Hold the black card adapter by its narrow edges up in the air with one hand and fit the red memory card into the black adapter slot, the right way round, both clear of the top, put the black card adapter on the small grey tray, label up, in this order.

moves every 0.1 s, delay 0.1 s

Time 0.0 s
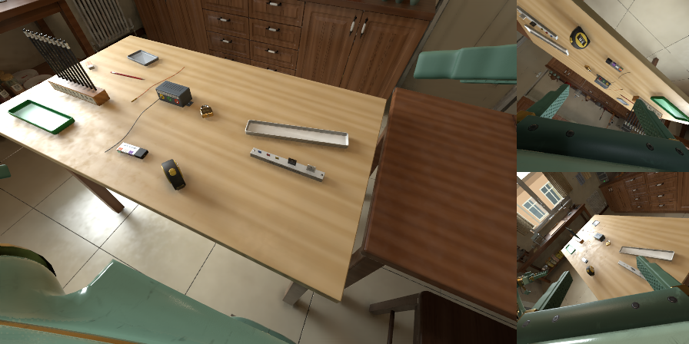C553 R546528303444541572583532547110e623556238 L384576306537556574408535520110e397590218

hold
B500504500
B501514500
B501525500
B501535500
B502540500
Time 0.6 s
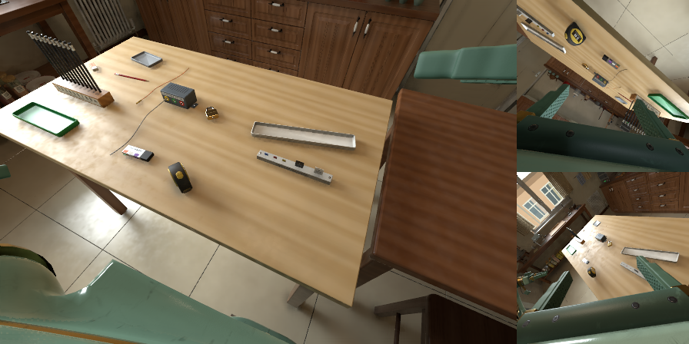C553 R546528303444541572582532547110e624556237 L384576306537556574408534520110e398590218

B502541500
R501500500 B502537500
B501529500
B501516500
hold
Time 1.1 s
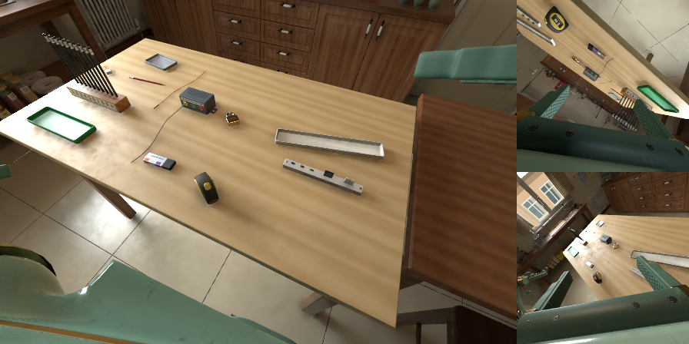C553 R547528303444541572583532547110e624556237 L384576306538556574408535520110e398590218

hold
hold
hold
hold
R499500500500500501500
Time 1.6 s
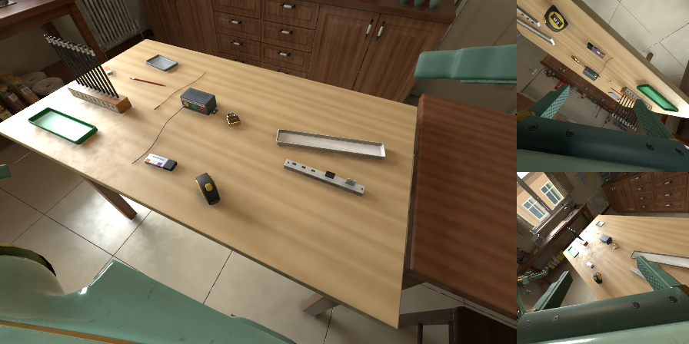C553 R547528303444541572583532547110e623556238 L384576306537556574408535520110e397590218

R496499499499498502500
R491499499499496504500e499501501
R486498499498495508500e499501501
R482497498497494511500e498503502
R478496497496492513500e496504504
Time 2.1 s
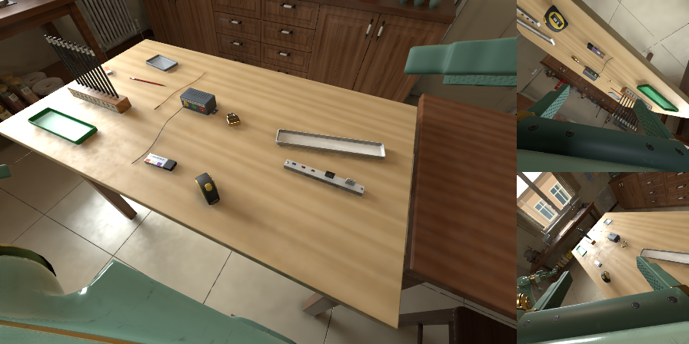C553 R542527303436537567576541551110e622556239 L384576306537556574408535520110e397590218

R474494496494491516500e495505505
R472491496493490520500e495506506
R471488495491489523500e494507506
R472484495489489526500e493508507
R474480497487490529500e492509507
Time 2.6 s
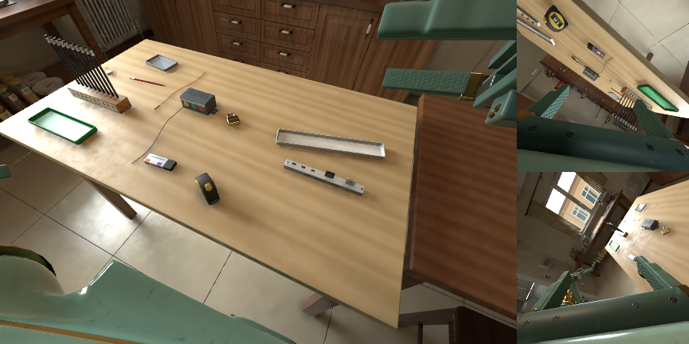C553 R527523301415518549546570554110e619559242 L384576306537556574408534520110e397590218

R478478500484490532500e492510507
R483476504481491535500e491510507
R490476510478493536500e490511508
R497477518475494538500e489512508
R503482527473496539500e488512508
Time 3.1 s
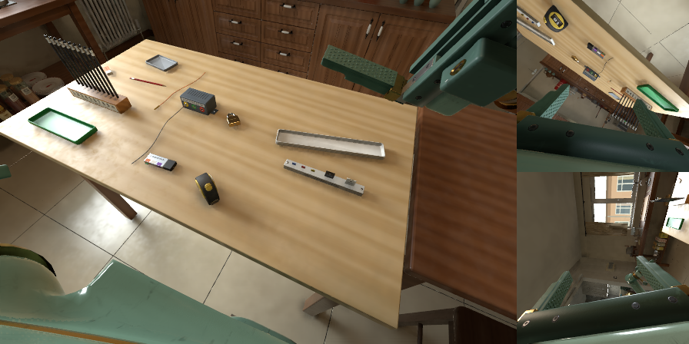C553 R517510303410475535484595526110e615564246 L384576306537556574408535520110e397590218

R509490536470498539500e488512508
R514502544468501538500e488511507
R518515550466504537500e488511507
R520530553465506536500e487511507
R520544553464509534500e487510506
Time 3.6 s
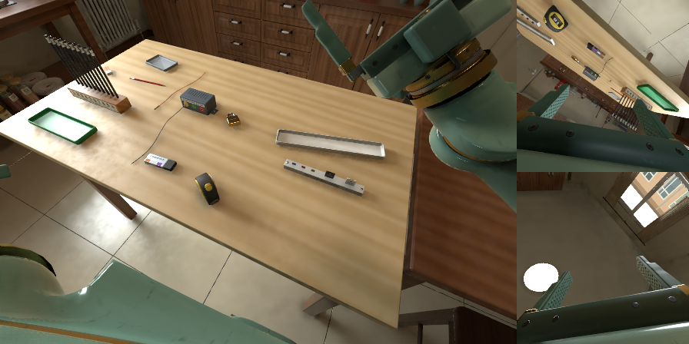C553 R524511326440447561423560477110e608570251 L384576306537556574408534520110e397590218

R520557549464511530500e487509506
R518571542464513526500e487509506
R517580533464515522500e487509506
R515583523466517518500e487508506
R512585512467518514500e487507506
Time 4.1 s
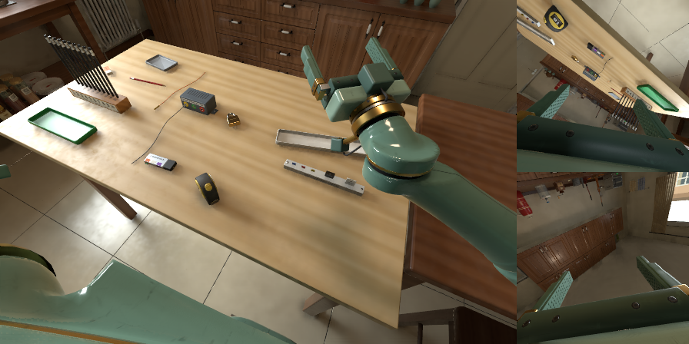C553 R534546349480480596402496479110e601576254 L384576306537556574408535520110e397590218

R511584502469518510500e487507505
R510579493471517506500e487507504
R510572486474516503500e488507503
R509562481477514501500e489506503
R508555478479513499500e490506503
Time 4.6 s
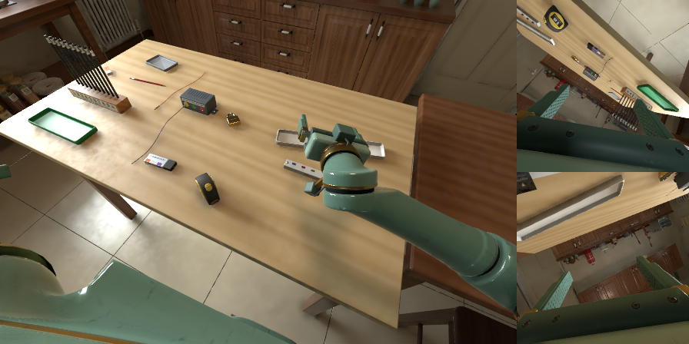C553 R539586348508526596403480514110e594580256 L384576306537556574408534520110e397590218

R507546478482511497500e490505503
R507537479485510496500e491504502
R505529480487508496500e492504502
R504522483490506496500e494503502
R504517487492505496500e495502501
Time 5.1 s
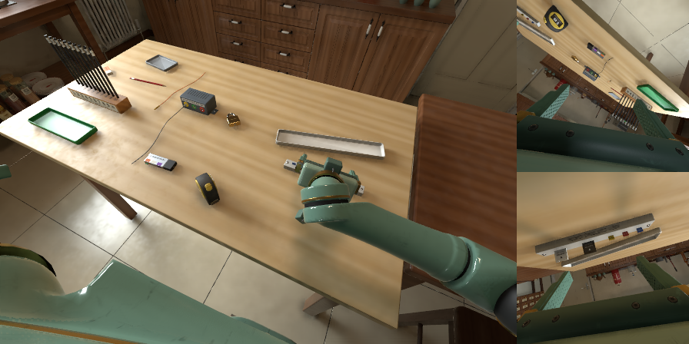C553 R543611336529555578408494539110e590582257 L384576306537556574408535520110e397590218

R503511491495503497500e496502501
R501506494497502499500e498501500
hold
hold
R500500500
hold
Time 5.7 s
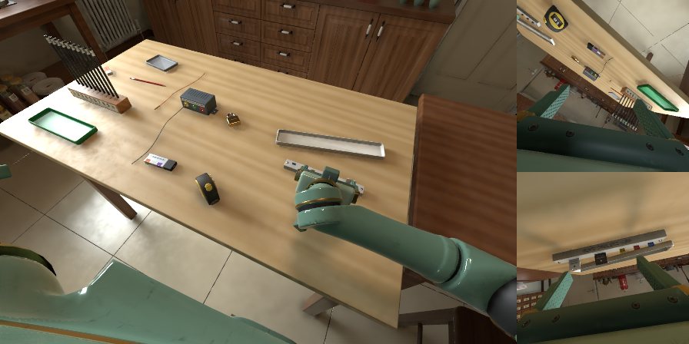C553 R544615333535559573410500543110e588583257 L384576306537556574408535520110e397590218

R500500500500500500460 L501500500500500500460
R500500500500500500460 L505500502498501498460
R500500499500500500460 L512501504495502496460
R500499500500500500468 L525503510490504492460
R501499500 L538505516486507488460
L549507521481508485479
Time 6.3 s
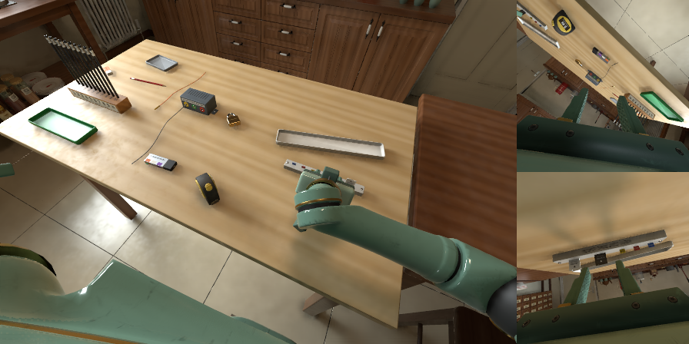C553 R544615333535559573410500543038e588583257 L390577309544559568412542520035e394589221

L557508524477508484500e482500543
L561508524475508484500
L562508522475507485500
L562509520475505487500
L562509518474504489500
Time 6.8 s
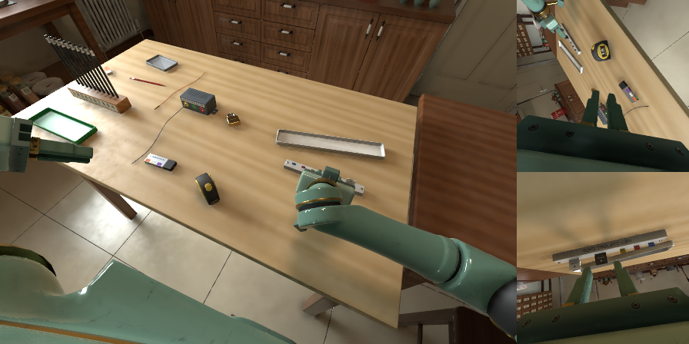C553 R544615333535559573410500543038e588583257 L421582321569564533431572506014e386588244

L563509517474502491500e513509552
L562509517475500493500e522512550
L563509516475499494500e528512547
L564508516476498495500e534511544
L564508516477497498500e540511541
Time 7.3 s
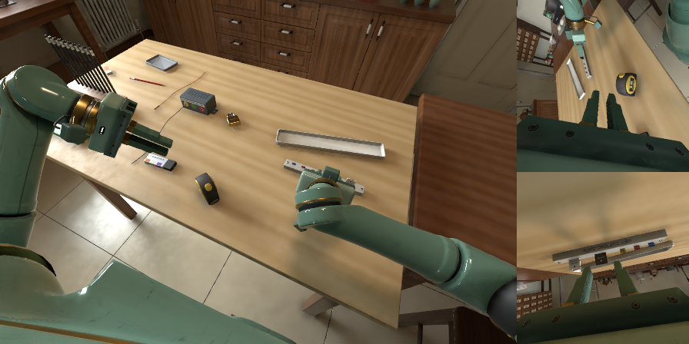C553 R544615333535559573410500543038e588583257 L455588330580560499442576470014e394592271

L564508515478496500500e544509538
L564508514479496501500e547507535
L563509513480495503500e549504532
L564511512479494506500e552501528
L563514511480494507500e553498525
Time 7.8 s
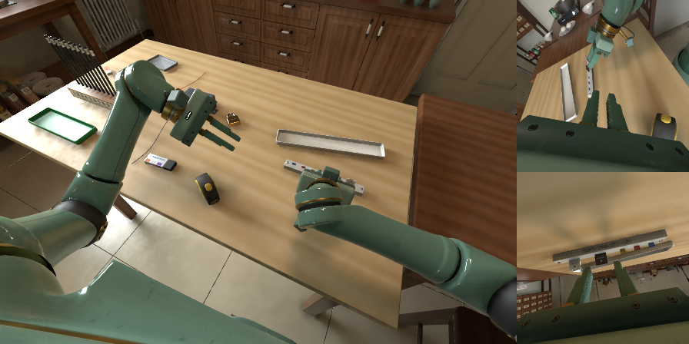C553 R544615333535559573410500543038e588583257 L489593339580557480445556438014e417596292

L562519511479492509500e552495520
L560525509479491511500e547491519
L553527507481490512500e537489515
L542528505483490511500e532491510
L529523503487491507500e523494505
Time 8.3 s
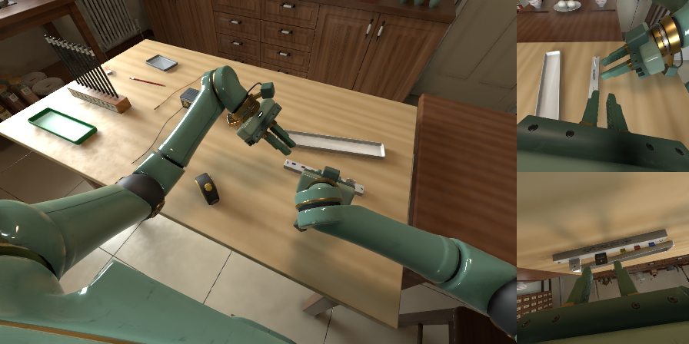C553 R544615333535559573410500543038e588583257 L518604344574560468448520417014e442592304

L518516501492494504500e512496503
L509508501497497502500e505498502
Le501500500
L501499500500499500500
L500499499
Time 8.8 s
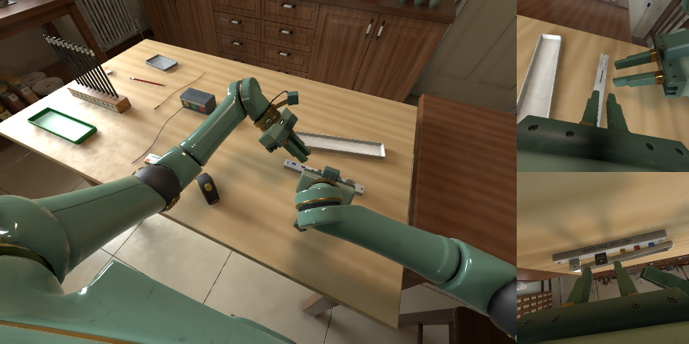C553 R544615333535559573410500543038e588583257 L529613345571561466457500410014e449590306

hold
hold
R500501500 L500501500
R501502501 L500504500
R503505504 L501508500501500500500
